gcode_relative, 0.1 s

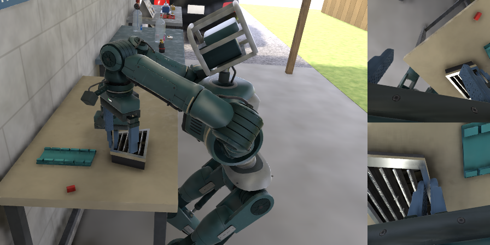R 419 40 50, -1 -1 -100, 98 -18 -1, 7. L 395 300 241, 0 0 -100, 47 -88 0, 110. Base. Camera 400 969 656, -21 -85 -48, -98 20 7

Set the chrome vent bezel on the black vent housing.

T1 G91 G1 X0.0 Y0.0 Z0.0 A0.0 B0.0 C0.0 S22.4
